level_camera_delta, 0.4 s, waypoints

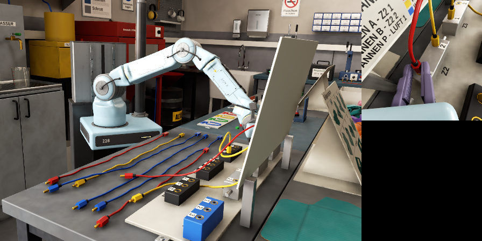R 266 313 984, 9 40 -91, -100 1 -9, 15. Camera 393, 1 24 97, 100 -4 0

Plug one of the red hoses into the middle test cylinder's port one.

R500516500500500500485
